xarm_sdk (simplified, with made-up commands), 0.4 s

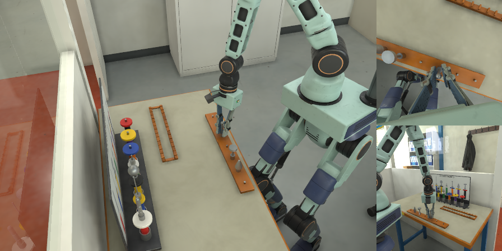R 303 -190 46, 13 3 -99, 25 -97 0, 17. Base. Camera 922 559 946, -39 -63 -67, -83 56 -4
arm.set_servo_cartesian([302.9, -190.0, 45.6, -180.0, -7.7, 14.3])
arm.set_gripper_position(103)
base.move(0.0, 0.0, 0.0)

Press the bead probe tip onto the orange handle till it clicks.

arm.set_servo_cartesian([343.3, -197.4, 93.9, -180.4, -8.0, 15.6])
arm.set_gripper_position(0)
base.move(0.1, -0.3, 0.0)
